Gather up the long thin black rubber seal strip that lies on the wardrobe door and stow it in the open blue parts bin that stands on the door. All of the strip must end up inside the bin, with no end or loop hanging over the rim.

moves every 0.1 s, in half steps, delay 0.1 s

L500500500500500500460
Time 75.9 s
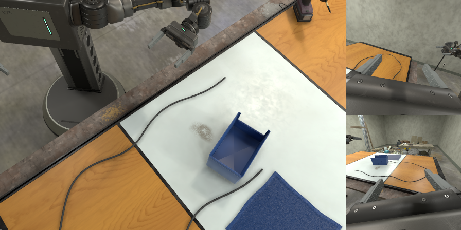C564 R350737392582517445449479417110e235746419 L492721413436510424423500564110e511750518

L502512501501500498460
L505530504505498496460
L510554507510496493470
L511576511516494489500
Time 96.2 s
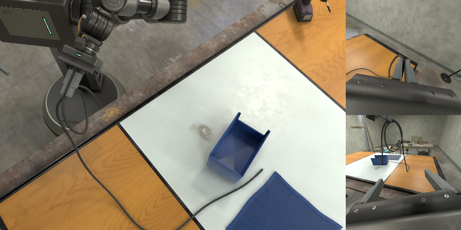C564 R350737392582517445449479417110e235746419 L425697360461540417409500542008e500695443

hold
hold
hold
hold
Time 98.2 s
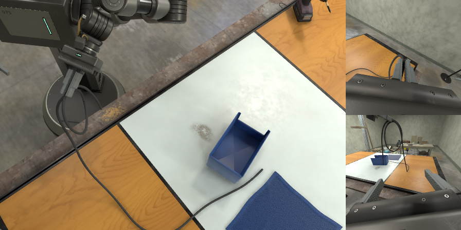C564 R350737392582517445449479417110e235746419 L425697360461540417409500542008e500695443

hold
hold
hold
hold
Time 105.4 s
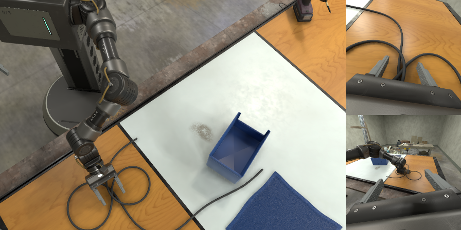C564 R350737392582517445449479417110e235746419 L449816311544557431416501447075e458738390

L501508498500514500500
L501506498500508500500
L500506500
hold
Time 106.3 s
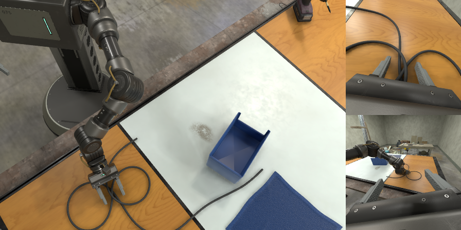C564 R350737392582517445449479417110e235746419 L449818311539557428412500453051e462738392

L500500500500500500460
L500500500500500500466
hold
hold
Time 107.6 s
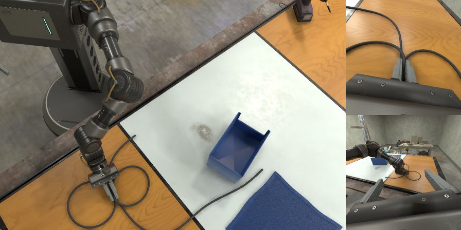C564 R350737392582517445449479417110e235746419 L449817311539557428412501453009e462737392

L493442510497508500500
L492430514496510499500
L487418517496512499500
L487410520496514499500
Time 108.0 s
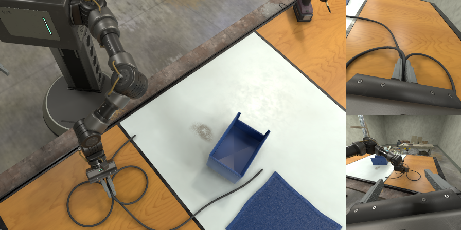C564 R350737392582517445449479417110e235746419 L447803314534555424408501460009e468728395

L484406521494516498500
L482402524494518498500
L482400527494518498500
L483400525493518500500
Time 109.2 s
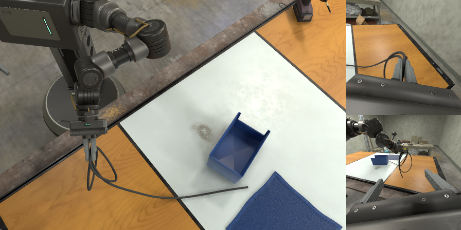C564 R350737392582517445449479417110e235746419 L436743329504545411400501496008e488701420

L483410525493516502500
L484422521494514501500
L488436516494512501500
L491452511494510501500
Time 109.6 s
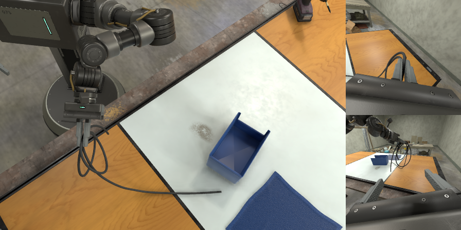C564 R350737392582517445449479417110e235746419 L432724334493541409400501508008e491697427

L495472506
hold
hold
hold
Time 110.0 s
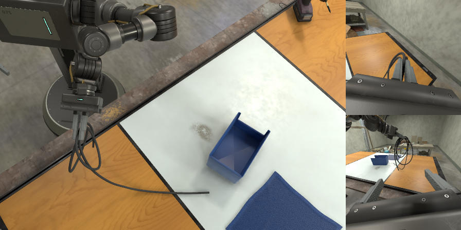C564 R350737392582517445449479417110e235746419 L432720335491540409401501510008e492696428

hold
hold
hold
hold
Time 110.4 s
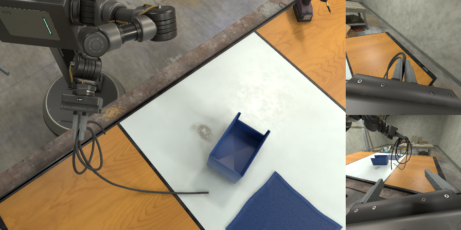C564 R350737392582517445449479417110e235746419 L432720335491540409401501510008e491697428

hold
hold
hold
hold
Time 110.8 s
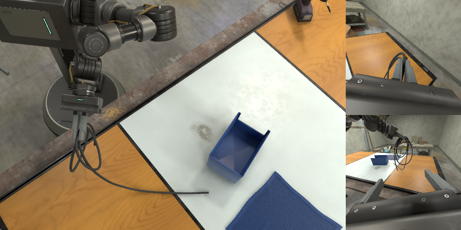C564 R350737392582517445449479417110e235746419 L432720335491540409401501510008e491697428

hold
hold
hold
hold
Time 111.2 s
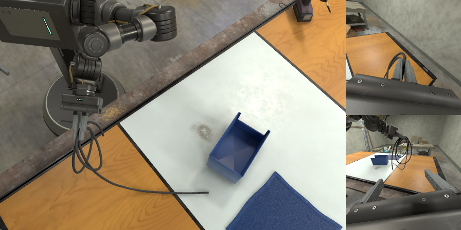C564 R350737392582517445449479417110e235746419 L432720335491540409401501510008e491697428

hold
hold
hold
hold
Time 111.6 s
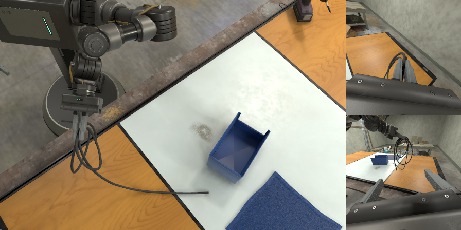C564 R350737392582517445449479417110e235746419 L432720335491540409401501510008e491697428

hold
hold
hold
hold
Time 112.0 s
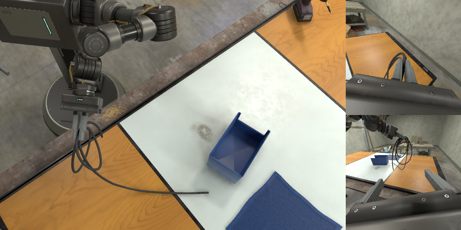C564 R350737392582517445449479417110e235746419 L432720335491540409401501510008e491697428

hold
hold
hold
hold
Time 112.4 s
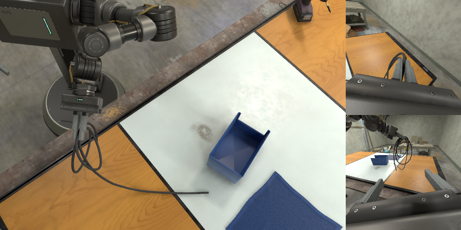C564 R350737392582517445449479417110e235746419 L432720335491540409401501510008e491697428

hold
hold
hold
hold
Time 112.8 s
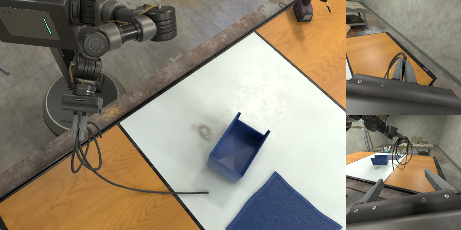C564 R350737392582517445449479417110e235746419 L432720335491540409401501510008e491697428

hold
hold
hold
hold
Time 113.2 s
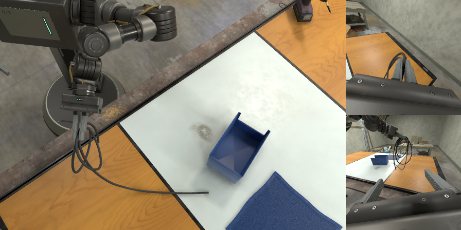C564 R350737392582517445449479417110e235746419 L432720335491540409401501510008e491697428

hold
hold
hold
hold
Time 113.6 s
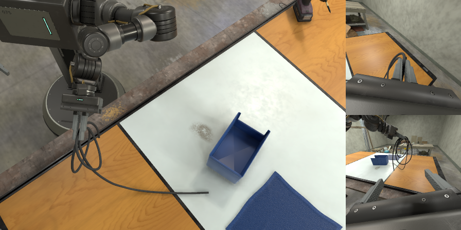C564 R350737392582517445449479417110e235746419 L432720335491540409401501510008e491697428

hold
hold
hold
hold
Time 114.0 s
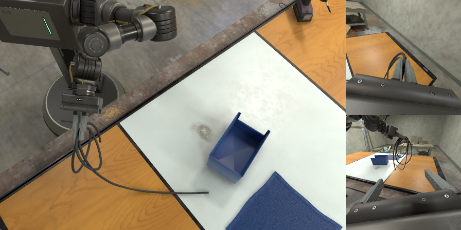C564 R350737392582517445449479417110e235746419 L432720335491540409401501510008e491697428

hold
hold
hold
hold
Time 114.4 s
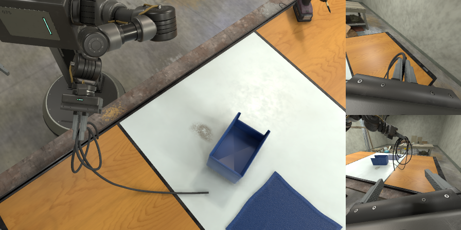C564 R350737392582517445449479417110e235746419 L432720335491540409401501510008e491697428

hold
hold
hold
hold
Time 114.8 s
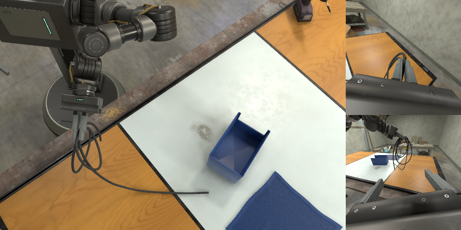C564 R350737392582517445449479417110e235746419 L432720335491540409401501510008e491697428

hold
hold
hold
hold
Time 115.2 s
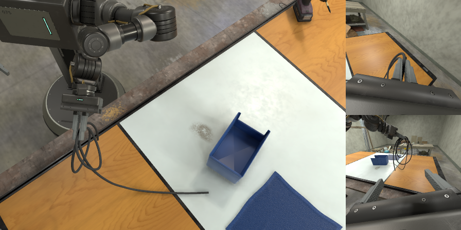C564 R350737392582517445449479417110e235746419 L432720335491540409401501510008e491697428

hold
hold
hold
hold
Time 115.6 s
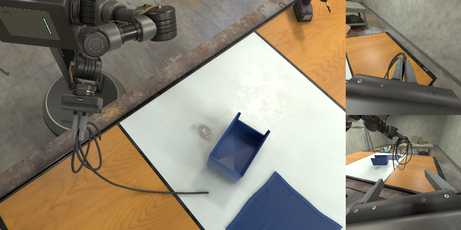C564 R350737392582517445449479417110e235746419 L432720335491540409401501510008e491697428

hold
hold
hold
hold
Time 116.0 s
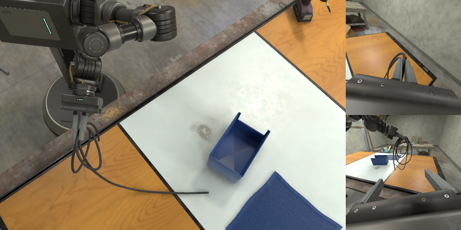C564 R350737392582517445449479417110e235746419 L432720335491540409401501510008e491697428

hold
hold
hold
hold
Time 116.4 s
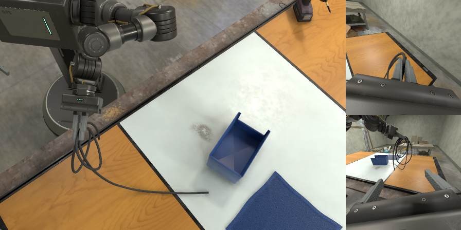C564 R350737392582517445449479417110e235746419 L432720335491540409401501510008e491697428

hold
hold
hold
hold
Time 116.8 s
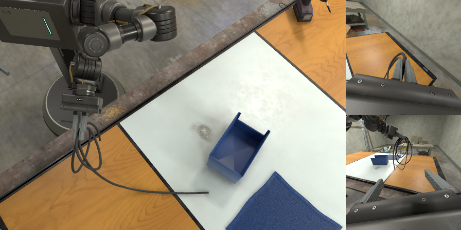C564 R350737392582517445449479417110e235746419 L432720335491540409401501510008e491697428

hold
hold
hold
hold
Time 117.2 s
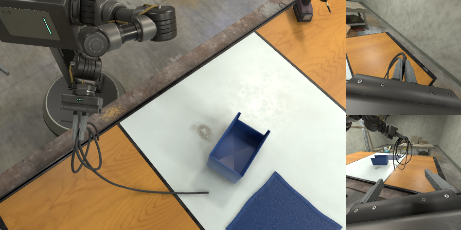C564 R350737392582517445449479417110e235746419 L432720335491540409401501510008e491697428

hold
hold
hold
hold
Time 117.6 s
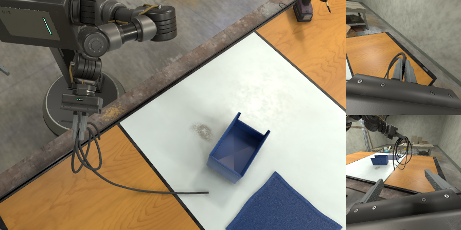C564 R350737392582517445449479417110e235746419 L432720335491540409401501510008e491697428

hold
hold
L508516516504500501500
L519534535510500500500
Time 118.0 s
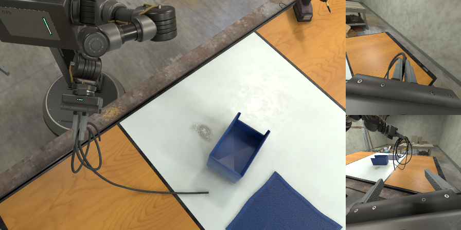C564 R350737392582517445449479417110e235746419 L432721335491540409401500510008e492697428

L529548547513500500500e526514525
L537556551516498499500e527514528
L544558551516494499500
L554558549513490500500
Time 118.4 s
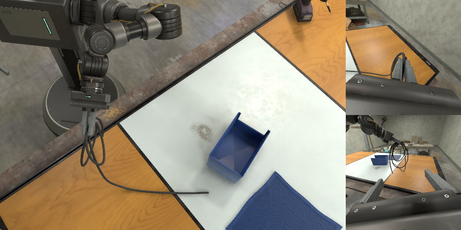C564 R350737392582517445449479417110e235746419 L440733346493550414400500508008e498701434

L568552539510484500500
L581548532507480500500
L591544526504476501500e526524535
L593540520503472500500e524518534
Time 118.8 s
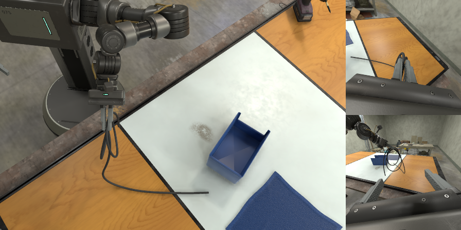C564 R350737392582517445449479417110e235746419 L456744354504555416400500495008e505708441

L593538516503470500500e521524526
L594540512500470500500e518534519
L589544505500470500500e514532511
L581550499500470500500e504522498
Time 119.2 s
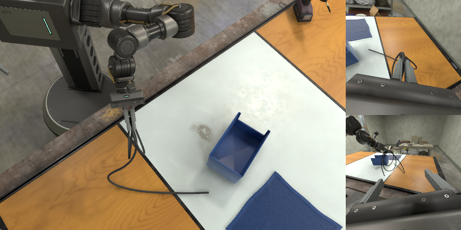C564 R350737392582517445449479417110e235746419 L473751356520555419403500476008e510714446

L571554489500468500500
L561558479502466501500
L553564470502466501500
L548566466500466500500
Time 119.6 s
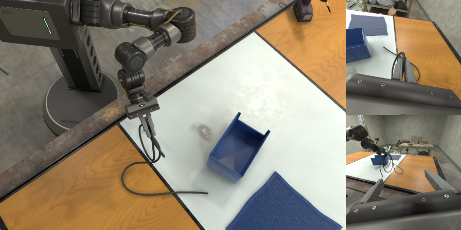C564 R350737392582517445449479417110e235746419 L488763353538556426411500454008e508716440

L546566467500464500500
L542568464500464500500
L535566461500466500500e444498419
L526566459500466500500
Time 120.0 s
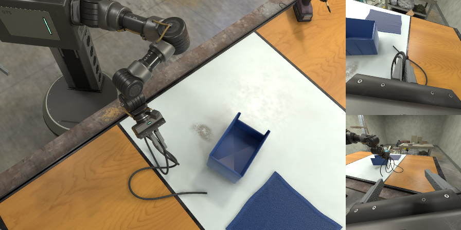C564 R350737392582517445449479417110e235746419 L498777346556556439426500433008e499716425

L508562453502466501500
L489558449500468503500
L468556443500468503500
L453554439500470500500
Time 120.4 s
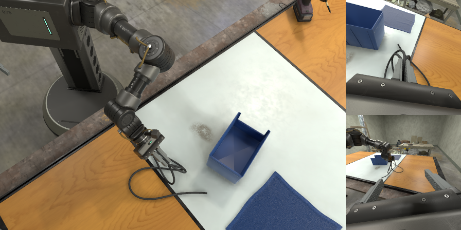C564 R350737392582517445449479417110e235746419 L499790336568557454444500417008e480720405

L446552439500470500500
L445554443502472501500
L451554452500478503500
L462552464499484502500
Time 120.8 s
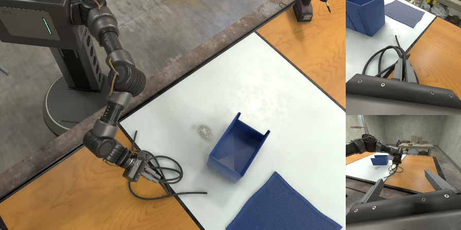C564 R350737391582517445449479417110e235746419 L487803322577557471464501407008e455733389

L477550477499490502500
L489546489500494500500
L495538494
L498530499500498500540
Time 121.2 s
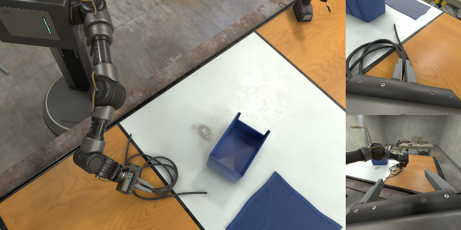C564 R350737392582517445449479417110e235746419 L484812319578557475469501405008e444744386

L500518500499500502540
L500506500499500502540
L500498500500500500540
L500498500500500500540
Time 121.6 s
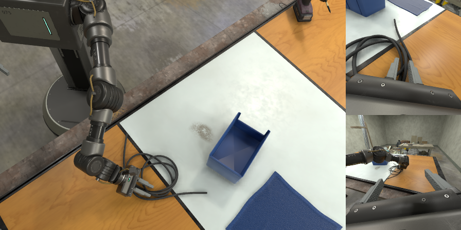C564 R350737392582517445449479417110e235746419 L484816319578557475470500405047e443746386

L500500500500500500533
hold
hold
hold
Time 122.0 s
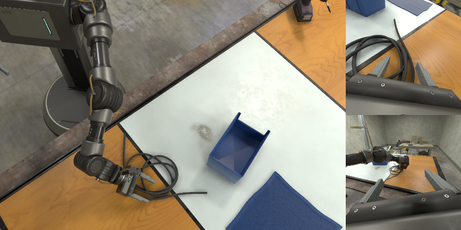C564 R350737392582517445449479417110e235746419 L484816318578557475470500405080e443746386

hold
hold
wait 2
L494502495
L490508490
